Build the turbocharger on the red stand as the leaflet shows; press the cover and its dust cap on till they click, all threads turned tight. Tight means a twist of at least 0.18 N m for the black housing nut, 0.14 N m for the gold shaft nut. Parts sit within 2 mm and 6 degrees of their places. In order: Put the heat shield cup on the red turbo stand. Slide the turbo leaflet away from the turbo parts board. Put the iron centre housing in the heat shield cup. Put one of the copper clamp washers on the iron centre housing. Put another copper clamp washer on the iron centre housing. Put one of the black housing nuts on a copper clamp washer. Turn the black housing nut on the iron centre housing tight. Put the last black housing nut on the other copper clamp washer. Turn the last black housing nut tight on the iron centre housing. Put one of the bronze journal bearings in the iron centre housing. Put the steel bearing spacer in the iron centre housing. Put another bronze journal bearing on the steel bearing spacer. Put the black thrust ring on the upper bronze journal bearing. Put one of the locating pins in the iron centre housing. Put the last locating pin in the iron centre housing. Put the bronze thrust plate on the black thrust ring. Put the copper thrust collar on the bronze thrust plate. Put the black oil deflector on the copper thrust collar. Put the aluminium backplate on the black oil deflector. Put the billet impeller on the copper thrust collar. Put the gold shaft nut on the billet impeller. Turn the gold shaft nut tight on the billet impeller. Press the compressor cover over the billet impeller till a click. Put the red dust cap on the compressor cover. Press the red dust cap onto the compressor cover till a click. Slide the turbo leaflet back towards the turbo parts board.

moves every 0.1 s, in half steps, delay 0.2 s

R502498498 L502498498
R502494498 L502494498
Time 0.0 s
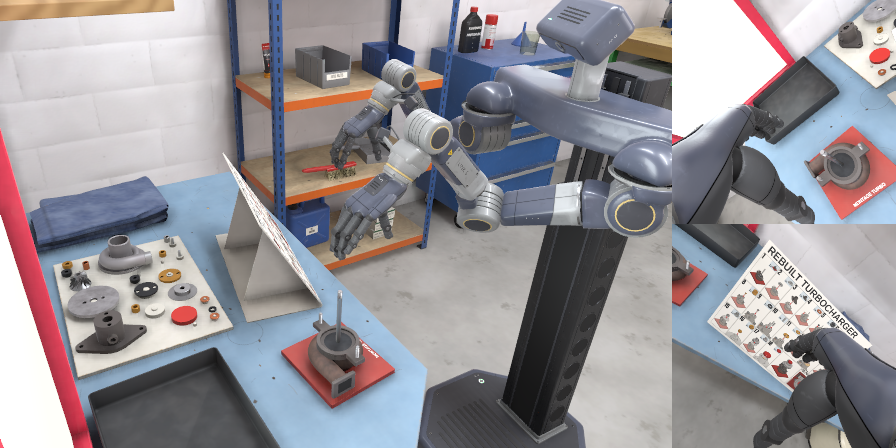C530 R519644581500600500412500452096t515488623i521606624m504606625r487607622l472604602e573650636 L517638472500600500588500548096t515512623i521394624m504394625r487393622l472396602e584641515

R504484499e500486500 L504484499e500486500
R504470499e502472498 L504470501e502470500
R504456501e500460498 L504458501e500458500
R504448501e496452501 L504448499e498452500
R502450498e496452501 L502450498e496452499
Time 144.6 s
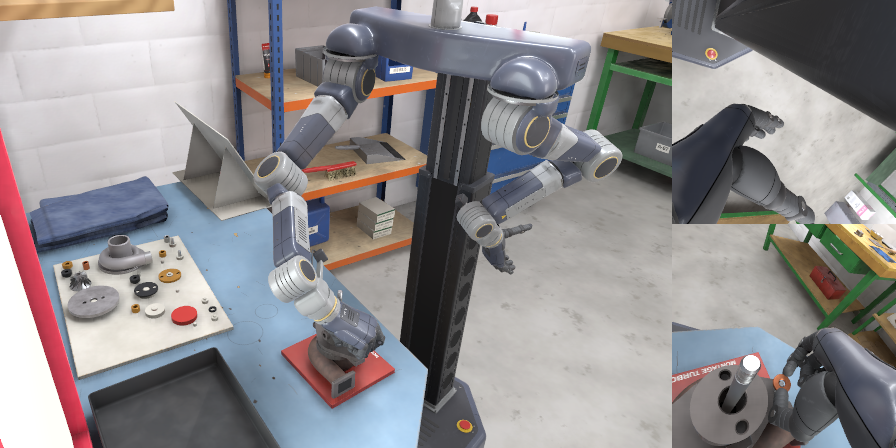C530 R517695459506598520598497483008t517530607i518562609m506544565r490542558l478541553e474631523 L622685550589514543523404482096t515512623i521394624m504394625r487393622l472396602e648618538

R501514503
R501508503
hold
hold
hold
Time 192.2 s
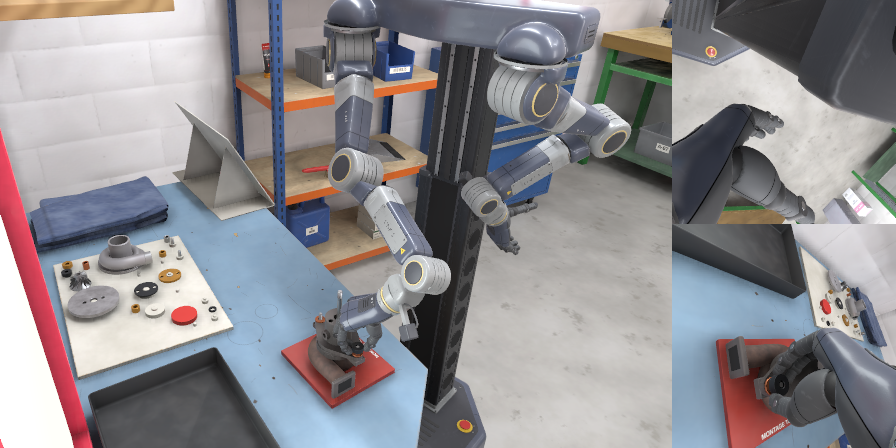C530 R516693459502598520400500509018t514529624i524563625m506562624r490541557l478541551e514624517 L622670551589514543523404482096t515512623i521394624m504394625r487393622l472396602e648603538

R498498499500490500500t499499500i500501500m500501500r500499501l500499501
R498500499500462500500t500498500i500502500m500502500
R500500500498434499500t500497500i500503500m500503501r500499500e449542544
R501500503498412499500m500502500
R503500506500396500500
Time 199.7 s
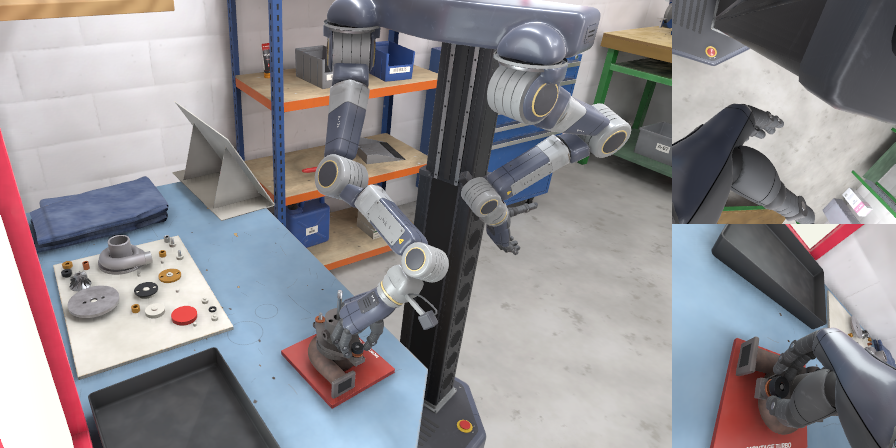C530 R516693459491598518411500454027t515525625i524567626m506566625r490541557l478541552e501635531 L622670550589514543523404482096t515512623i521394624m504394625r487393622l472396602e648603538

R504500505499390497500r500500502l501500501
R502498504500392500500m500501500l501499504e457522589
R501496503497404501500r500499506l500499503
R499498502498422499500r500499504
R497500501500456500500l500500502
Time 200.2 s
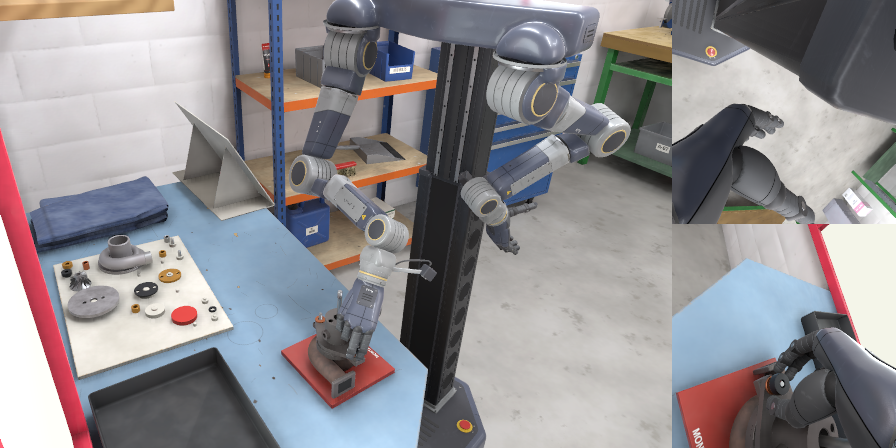C530 R516693459480598501495500400027t515525625i524567625m506567625r490541559l479540555e487642554 L622670551589514543523404482096t515512623i521394624m504394625r487393622l472396602e648603538

R497500501500486500500r500500502
Rr500500502
Rr500500502l501500502
Rt500505500i500496500m500496501r500500502l501499503
R499500502500504500500t501507498i500497499m500498499l501500502
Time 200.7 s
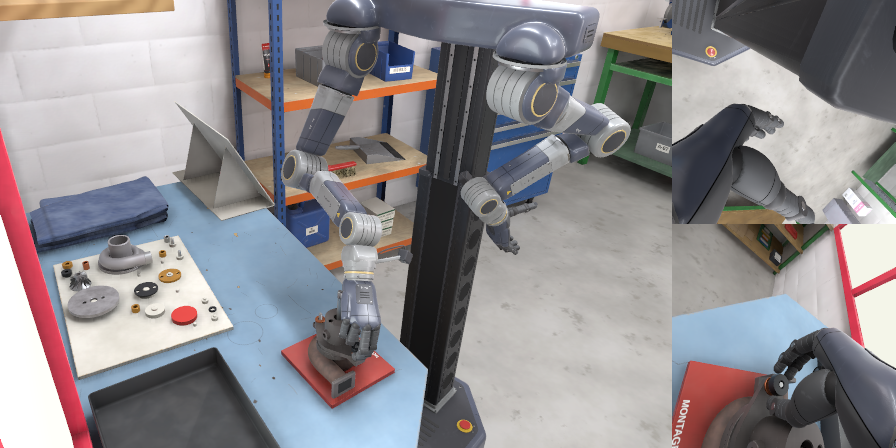C530 R516693459481598495523500403027t515525625i524567625m506567625r490540564l478540557e485642557 L622670551589514543523404482096t515512623i521394624m504394625r487393622l472396602e648603538

R500500500500512500500t502519494i499491497m500493497r500501499l500500499
R500500500500536500500t503529489i498487496m500489495r500500497l500500497
R501498498500564500500t503526490l501500497e525500466
R500498496500590500500t504530488i498486495m500489495r500500497l501501497
R499500495500606500500t504528489i498487495r500500497
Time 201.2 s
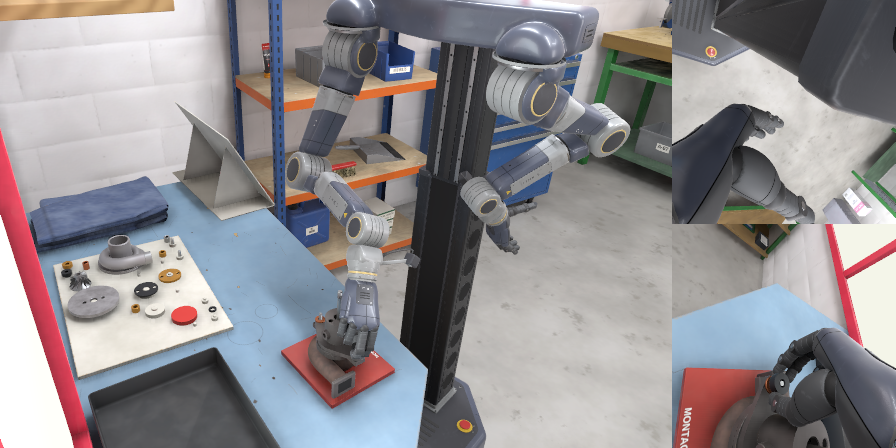C530 R516694460481598501496500400018t514531624i524564625m506563624r490540563l479539557e488643554 L622670551589514543523404482096t515512623i521394624m504394625r487393622l472396602e648603538

R496498495499612502500t504525490i498489496m499491496l500500498
R495498497501612503500t504523492i498491498m499492497r500500497l500500498
R493498496501612503500t505520493i498493498m500494498l500500498e565450401
R492498498499610502500t505519494i498494498m500495498r500501497l500501498e567442409
R491498499500598500500t505517495i499495499m500496499l500501498
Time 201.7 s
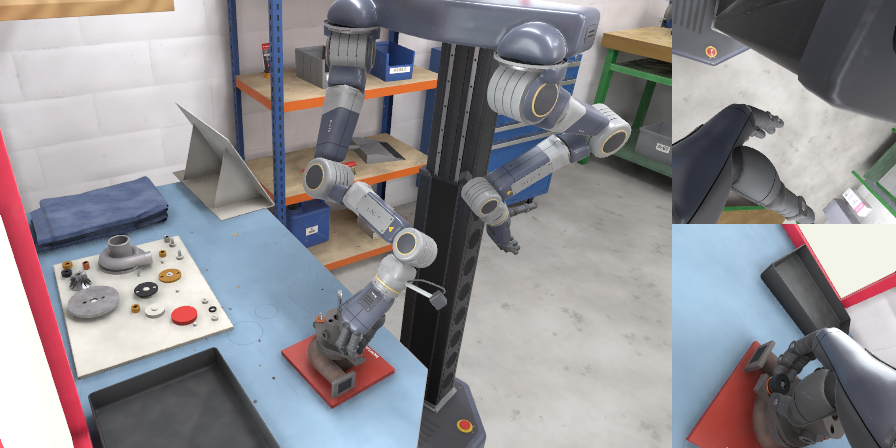C530 R517694459491598517412500452017t513530624i524562625m506563624r490540559l479540553e503634529 L622670551589514543523404482096t515512623i521394624m504394625r487393622l472396602e648603538

R493498500500580500500t505515496i499496499
R495498501502548501500m500497499r500501499l500501499
Rt505514496i499496499
Rt504513496i499496499r499501499
Rr499501499
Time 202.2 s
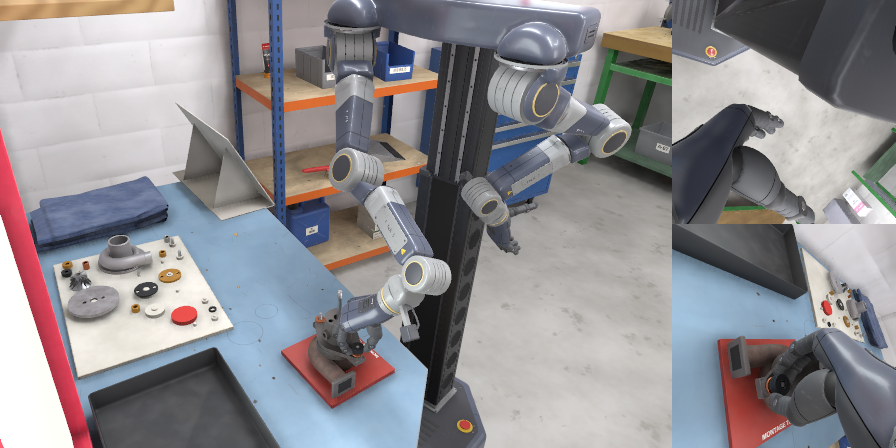C530 R517694459502598520400500509018t514530624i523563625m506563624r490541557l478542551e514623517 L622670550589514543523404482096t515512623i521394624m504394625r487393622l472396602e648603538

Rt503510497i499497499m500497499
R497498501499498502500t501504500i500499500m500499500r501500500
R497498501499490502500t500499500i500501500m500501500
R497498501500462500500t500498500i500502500m500502500
R499500502500434500500i500502500m500503500
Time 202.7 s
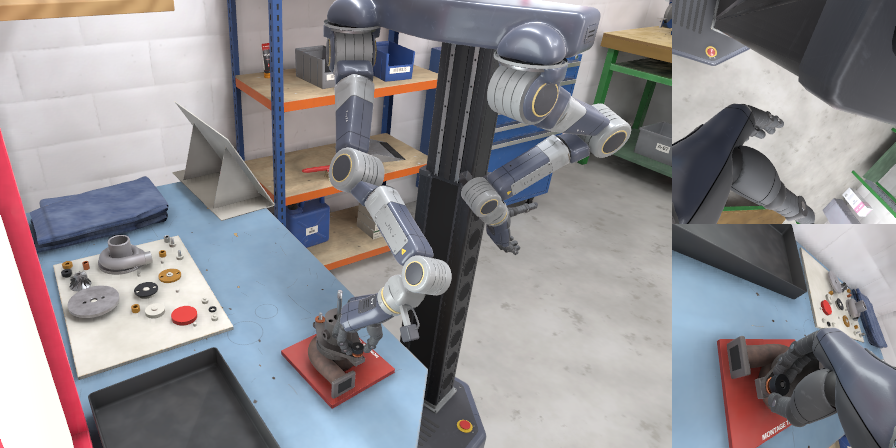C530 R516693459501598520400500505020t515528625i523564625m506564624r491542556l478542551e514624518 L622670550589514543523404482096t515512623i521394624m504394625r487393622l472396602e648603538

R500500504500412500500m500502500
R501500505500398500500m500501500
R503500506500390500500m500499500e429546586
R504500505500390500500
R502500504498392499500t499501500
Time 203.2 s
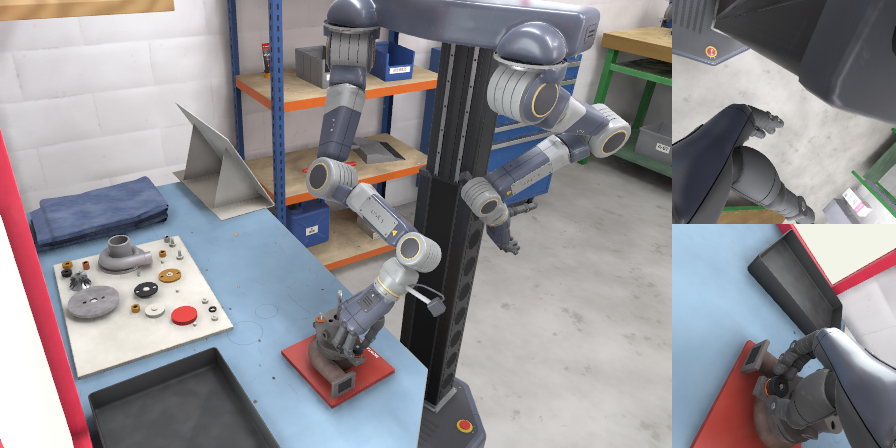C530 R516694459486598514430500428025t515526624i523565625m506566624r491542556l478542551e497638536 L622670551589514543523404482096t515512623i521394624m504394625r487393622l472396602e648603538

R502500504498396499500
R500498504500406500500t500499500i500501500m500501500r500498503l500500502e466510566
R498498503500420500500l500500503
R499500502498452499500i500501500m500502501r499499505l500499503
R498500499498484499500i500501500l501498505
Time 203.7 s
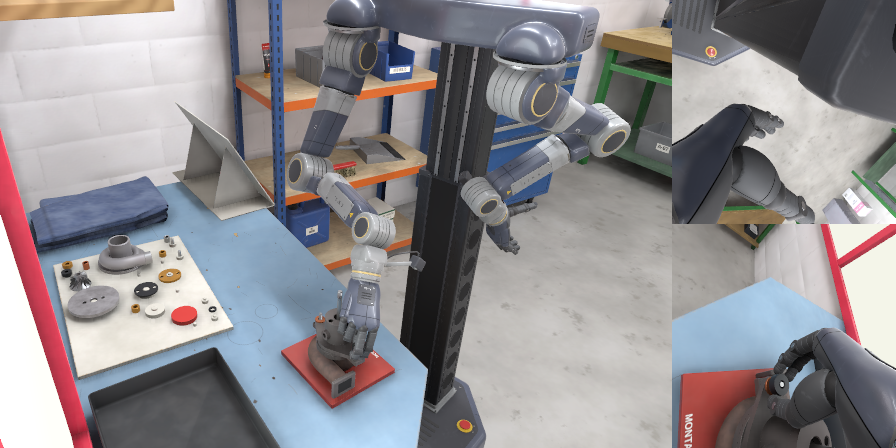C530 R516693459480598497515500401025t515526624i523566625m506566624r491540559l478542553e486642556 L622670551589514543523404482096t515512623i521394624m504394625r487393622l472396602e648603538

R500500500r500499503l500499503
R499500502m501501500r500500502
Rt500503500i500498500m501497500r500500504l500499503
R499500502500502500500t501504499i500499500m500498499
R499500502500508500500t502516496i499494498m500493497r500501500l501499500
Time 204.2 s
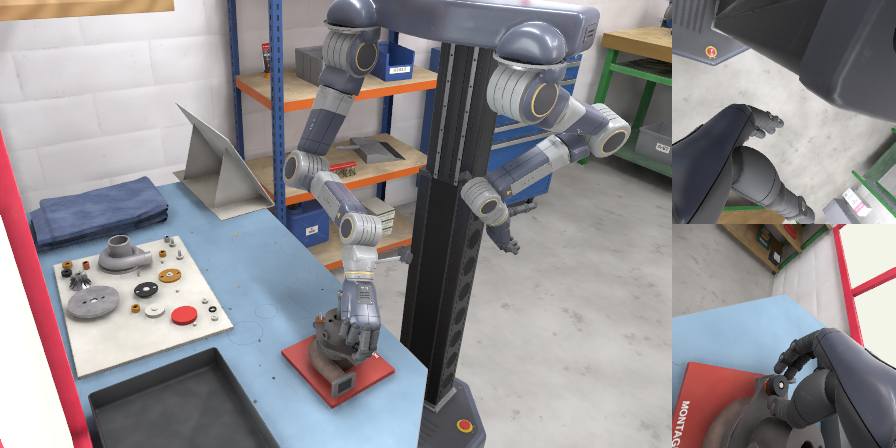C530 R516693459481598495522500403026t515526624i523567625m506567625r490540563l478540557e486642557 L622670551589514543523404482096t515512623i521394624m504394625r487393622l472396602e648603538

R500500500500534500500t503528490i499488496m499488495r500500497l501500497
R501500498500564500500t504536484i498483494m499484493r500500497
R502500497502588501500r500500497l501500497e526490439
R500498496502604501500t505533485r500500497
R499498495499610502500t505529487i498485495m500488495l500501498
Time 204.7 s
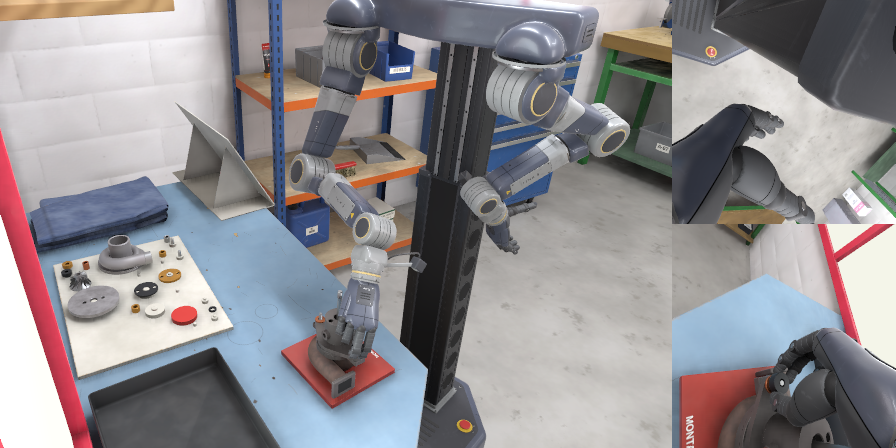C530 R516694460481598505479501402015t514532623i524564624m505561623r490540562l479539556e491642551 L622670551589514543523404482096t515512623i521394624m504394625r487393622l472396602e648603538

R499498495499612502500t505526489i498487496m500490496r500500497l500500498
R496498495499612502500t505522492i498490498m500493498l500500498
R495498497499612502500t505519493i499493498m500495498r500501498l500501498
R495498497500600500500t505516495i499494498m500496499r500501498
R494498499500582500500t504513496i499496498m500498499l500501499
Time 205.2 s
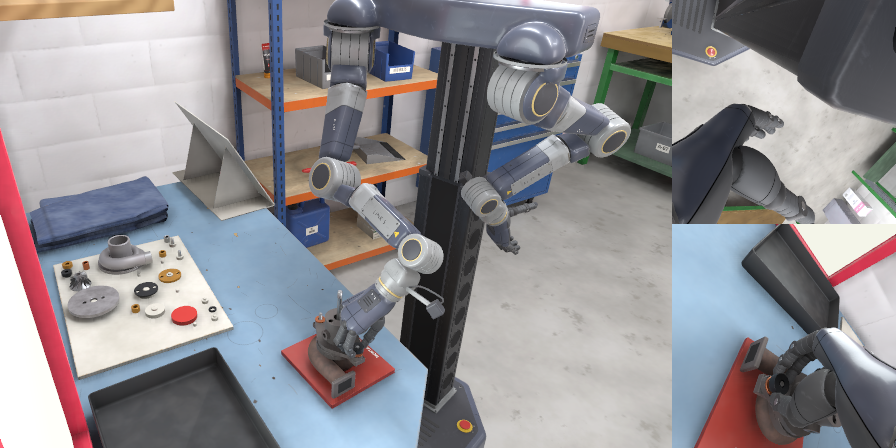C530 R516694459494598519405500469016t514531624i523563625m506561624r491540558l479540553e507632526 L622670551589514543523404482096t515512623i521394624m504394625r487393622l472396602e648603538

R496498500500550500500t505512497i499496499r499501499l500501499
R497498501500520500500r499502499
Rt505516495i499494498m500495498
Rt504519494i499492498m500494498
Rt503515495i499494498m500496498r500501500
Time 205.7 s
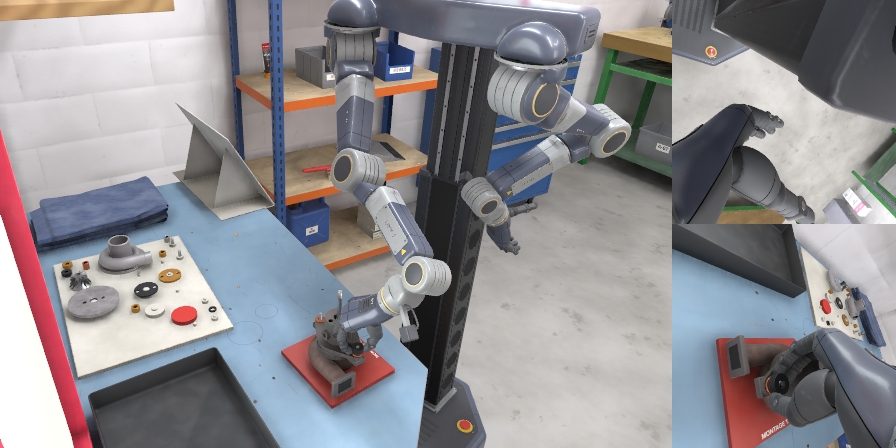C530 R517694460502598520400500509018t515530624i523564625m506562624r490542556l478542551e515624517 L622670551589514543523404482096t515512623i521394624m504394625r487393622l472396602e648603538

R497498498497498501500t501506499i500498500m500499500
R496498500497490501500t500499500i500501500m500501500r500499500
R498498499500466500500t500497500i500502500m500502500r500499500e471524522
R498500499500438500500i500502500m500502500
R501500503500412500500
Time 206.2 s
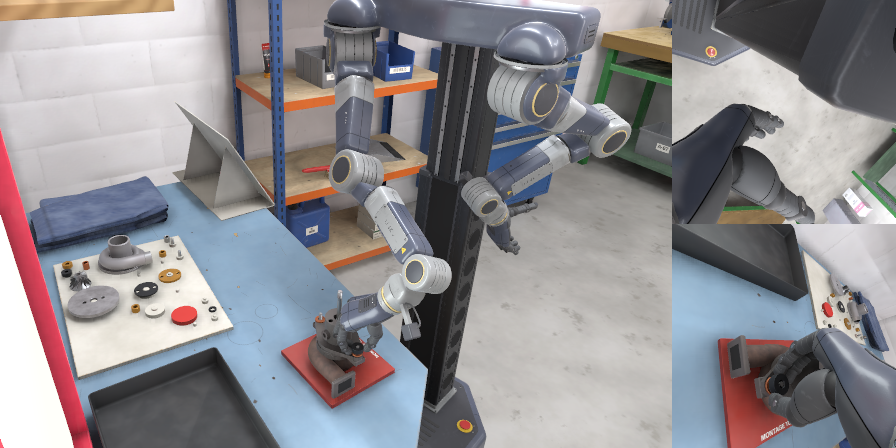C530 R516693459499598520400500497021t514528624i523565625m506563624r490541556l478542551e512627520 L622670550589514543523404482096t515512623i521394624m504394625r487393622l472396602e648603538

R501500505500396500500i500499500m500501500
R503500506500392500500i500499500
R503498506500392500500t500502500e437538593
R504498505498392499500t500501500r500500501l500500501
R502500504498394499500m500501500r500499502
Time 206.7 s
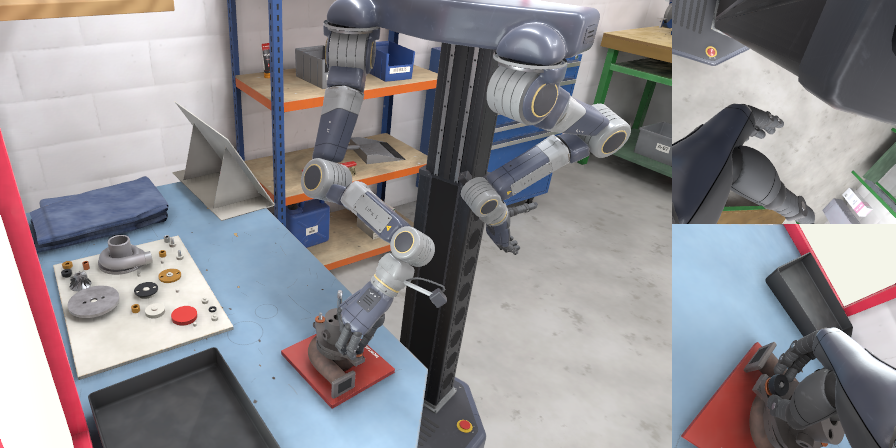C530 R516694459483598512445500417023t515527624i523565625m506564624r490541556l478542551e495640541 L622670551589514543523404482096t515512623i521394624m504394625r487393622l472396602e648603538

R501500503500404500500t500499500e470512571
R501498503500418500500r500500501l500499501
R499498502498448499500
hold
Ri500501500r500500501l501500501
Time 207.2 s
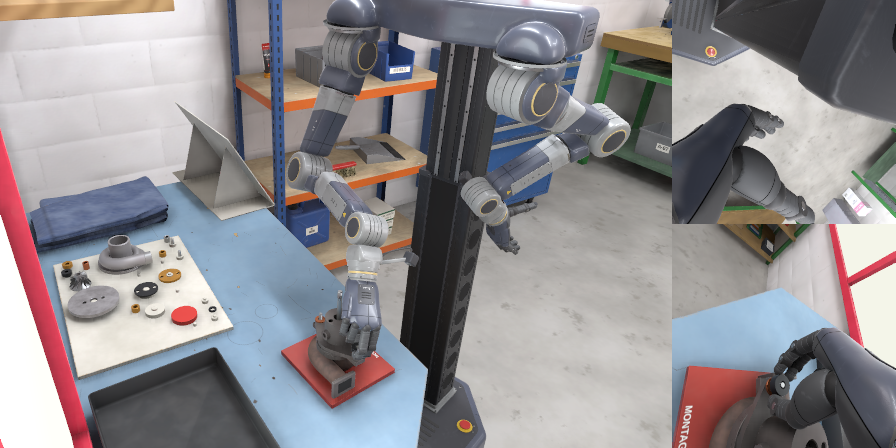C530 R517693459481598496521500402024t515527624i523565625m506565624r490541558l478541553e487643557 L622670551589514543523404482096t515512623i521394624m504394625r487393622l472396602e648603538

R499500502500500500500
Rm500501501r500499503l500500502
Rt500501500i501499500m501500501r500499507l501498506
R499500502500504500500t500504500i501497500m501498501
R500500500500508500500
R500500500500530500500t501502500i499500500m500499500l500500501
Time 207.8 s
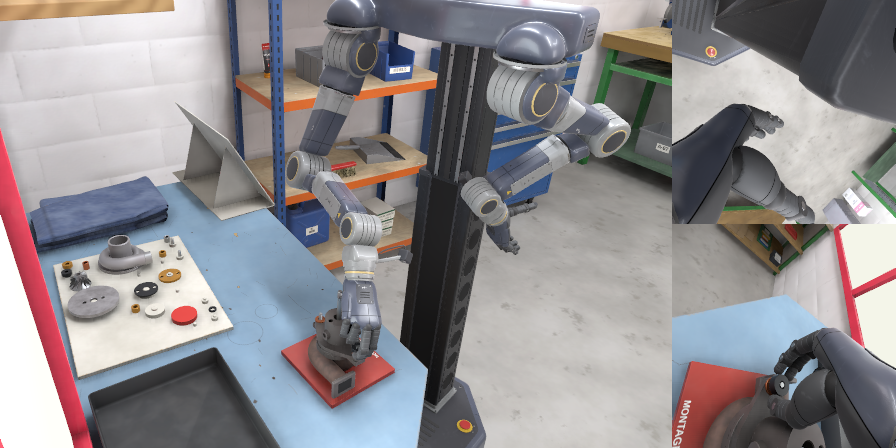C530 R517693459481598495523500403024t515527624i524566625m506566625r490540563l479539557e487643558 L622670551589514543523404482096t515512623i521394624m504394625r487393622l472396602e648603538

R500500500502560501500t502513496i499495498m499495497r500501499l500501499
R500502500502584501500t503524491i498489496m499489495r500500497l500500497e522492443
R499500497500598500500t503527490i498487496m499488495l501500497
R498498496499606502500t504527489i498485495m500487495r500500497l501500497
R496498495499610502500r500500497
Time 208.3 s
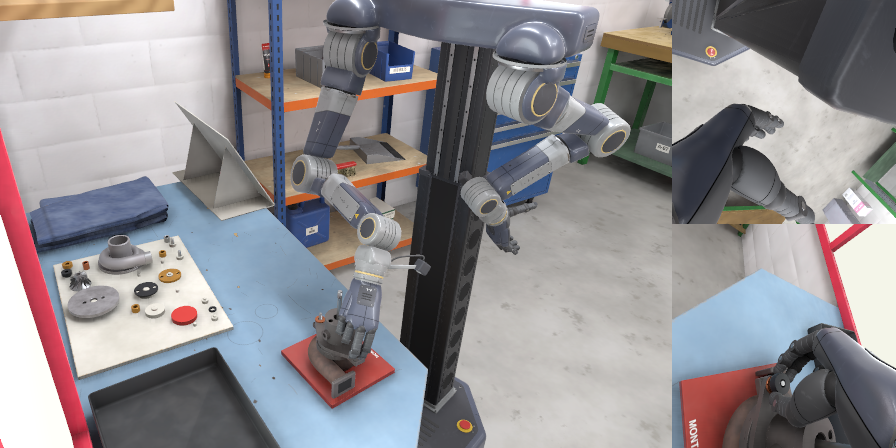C530 R516694460481598506472501404017t514532623i524564624m506562624r490540564l479539557e493642547 L622670551589514543523404482096t515512623i521394624m504394625r487393622l472396602e648603538

R495498497500612500500t504525490i498487496m500490496l500500498
R495498497500610500500t504523492i498490497m499492497r500500497l500500498
R494498499502600501500t504520494i499492498m499493498l500501498
R494498499502586501500t504517495i499493498m500495498r500501497l500501498
R495498501500558500500t504513496i499495498m500496498l500501498
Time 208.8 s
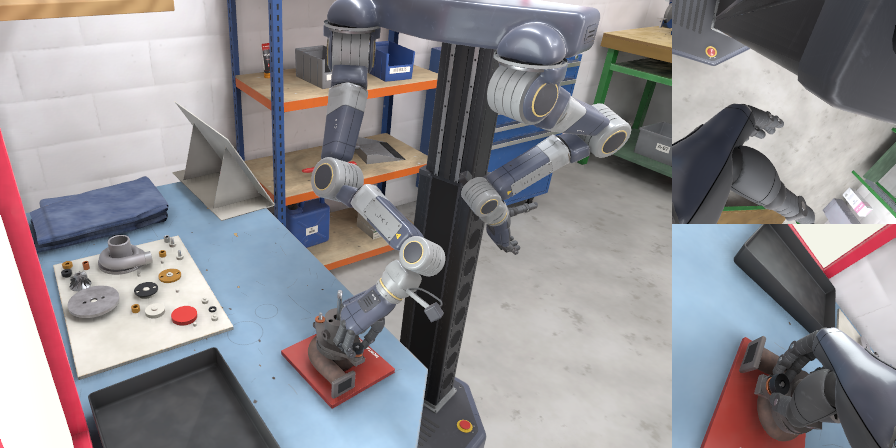C530 R517694459495598519403500475016t513531624i523563624m506561624r490540560l479539554e510630523 L622670551589514543523404482096t515512623i521394624m504394625r487393622l472396602e648603538

Rt505510497i499497499m500497499r500501498
Rt504508498m500498499r500501499l500501499
Rt504511497m500497499
Rt503512497i499495499m500496499
Rt501506499i500498500m500498500
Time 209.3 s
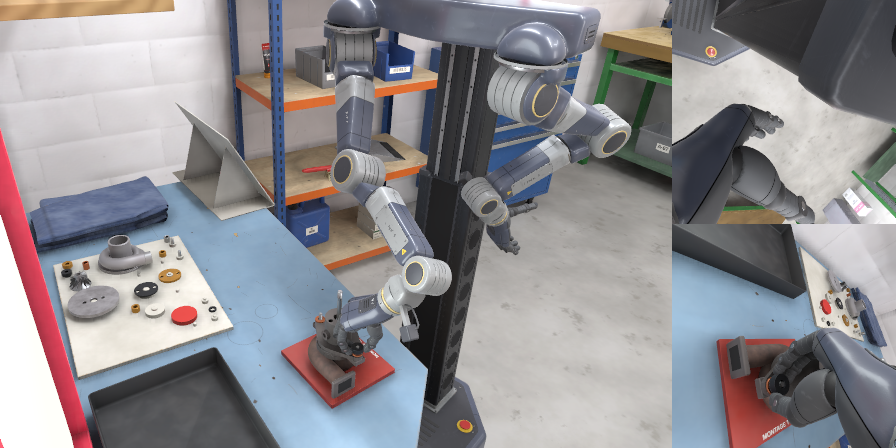C530 R517694459501598519400500509018t514530624i523564625m506562625r490541557l478541551e515624518 L622670551589514543523404482096t515512623i521394624m504394625r487393622l472396602e648603538

R497498501501494498500t500499500i500501500m500501500l500499500
R497500501500470500500t500498500i500502500m500502500
R499500502500442500500t500498500i500502500m500503500e456538539
R501500503500418500500m500502500
R502500504500400500500i500500499
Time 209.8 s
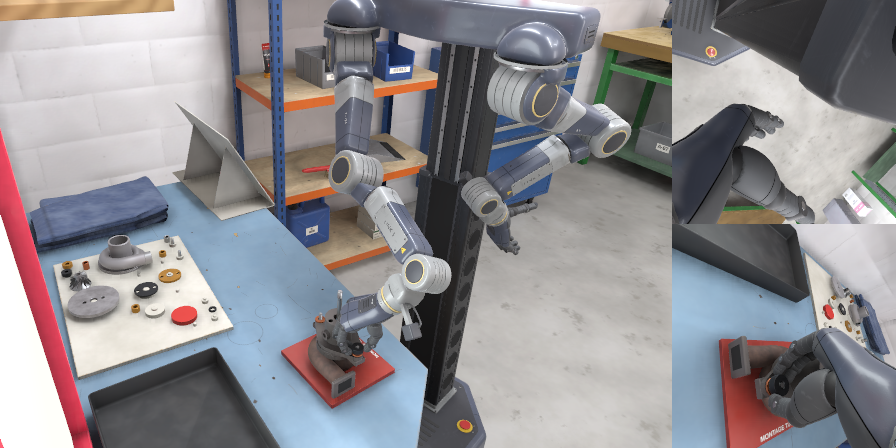C530 R516694459498598520400500492022t514527624i523565625m506563625r490541557l478540551e510629522 L622670550589514543523404482096t515512623i521394624m504394625r487393622l472396602e648603538

R503500506500392500500i500499500
R503500506500390500500t499501499
R504500505500392500500m500501499r500499501l500500501e446534596
R502500504499394497500t500499500i500501500m500502500r500499502
R501500503499402497500t501500500l501500502
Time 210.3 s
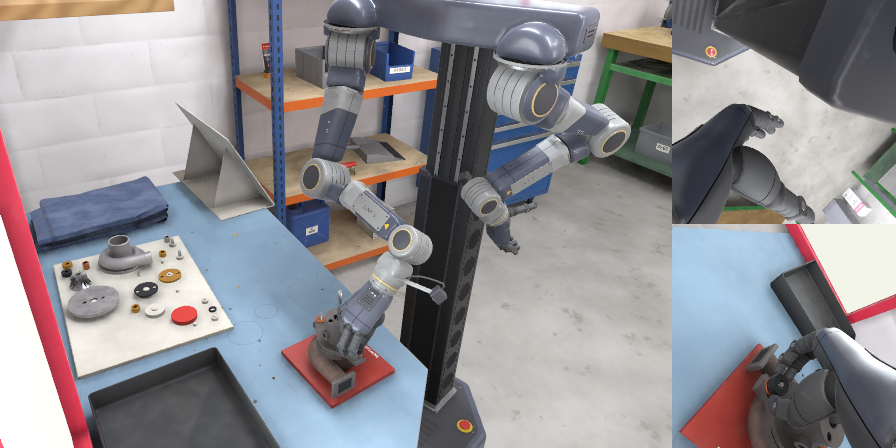C530 R516694459482598510450500413023t514527624i524566625m506565625r490541557l478540551e493641546 L622670551589514543523404482096t515512623i521394624m504394625r487393622l472396602e648603538

R501498503498414499500r500500502e471504553
R499498502497442501500t501500500r500500502l501498503
R497498501499476502500i500501500l501498503
R497500501500494500500m500501500r500500502
Rr500500502l500500502
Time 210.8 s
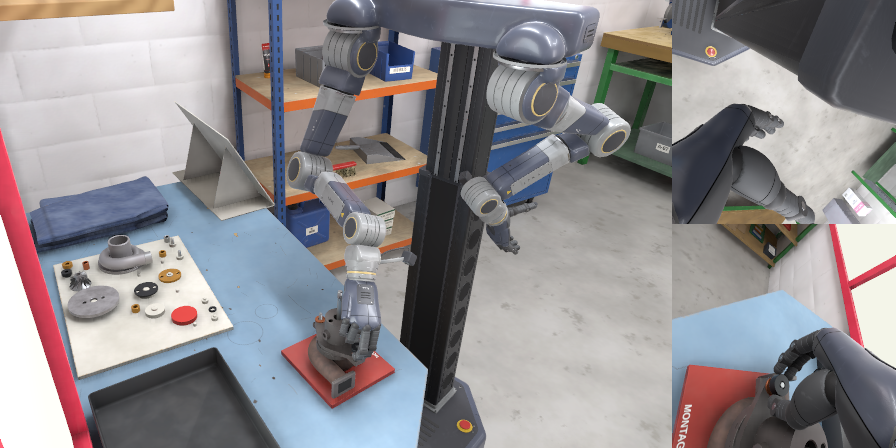C530 R517694459481598495522500402025t515526624i524566625m506567625r491540560l479539554e487643558 L622670551589514543523404482096t515512623i521394624m504394625r487393622l472396602e648603538

Rl500500502
Rt500499500r499500505l500501504
R499500502500502500500t500503500i500496500m500496500l500501503
R499500502500506500500
R502500501502526501500m500496500r500500501
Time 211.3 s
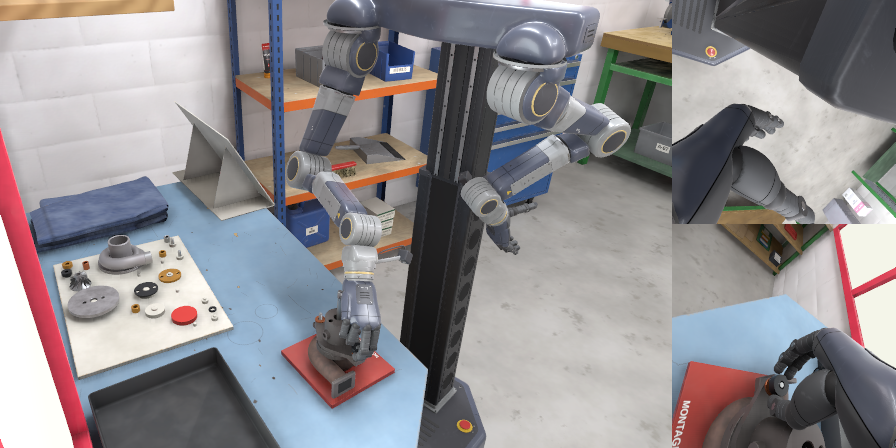C530 R516694459481598495523499403026t515526624i524567625m506568625r490540564l479539559e487643558 L622670551589514543523404482096t515512623i521394624m504394625r487393622l472396602e648603538

R502500501502554501500t500499500i500501500m500501500
R500500500500580500500t501510498i499495499m500496499r500500498l500500498
R498500499500596500500t502515496i499492498m500493497r500500497l501500497
R498500496500604500500t502519494i499490497m500491496e531474407
R498498496499608502500t503520493i498489496m499491496r500500497l501501497
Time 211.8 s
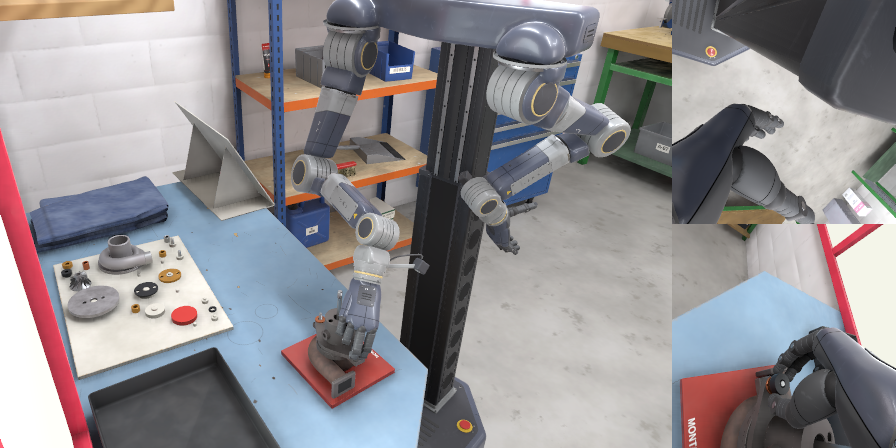C530 R516694460481598506475501403019t514530624i524564625m506563625r490540565l478539559e493642548 L622670551589514543523404482096t515512623i521394624m504394625r487393622l472396602e648603538

R496498495499610502500t503522492i498488496m499491496r500500497
R495498497500612500500t504523492m499491497l500500498
R494496499500604500500t504524492m500491497r500500497l500500498
R494498499500590500500t504522492i498490497m500492497l500500498
R495498501500564500500t504519494i499491498m500494498r500501497l500501498
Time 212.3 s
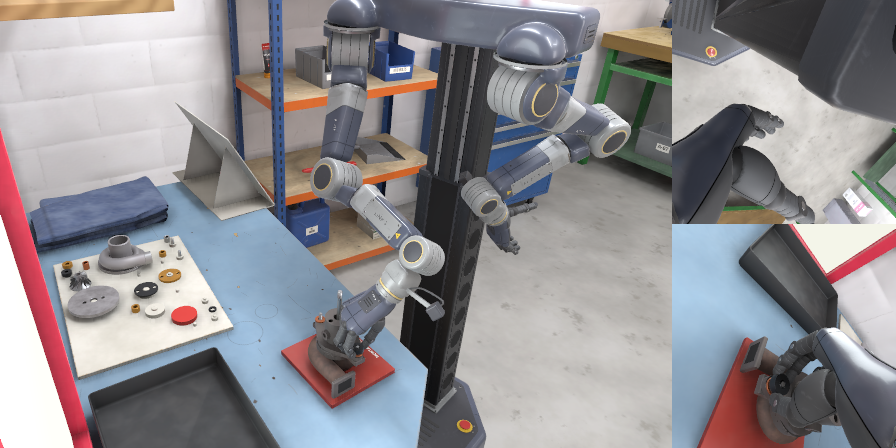C530 R516694459494598519404500472017t514530624i524563625m506561624r490540561l479540555e510630524 L622670551589514543523404482096t515512623i521394624m504394625r487393622l472396602e648603538

R496498502498528499500t505515496i499493499m500495498l500501498
Rt504512496i499494498m500496498r500501498l500501498
Rt503509498i499495499m500497499r500501498
R497498501500500500500t502506499i499497499m500499500l500501499
Rt502506499r500502499
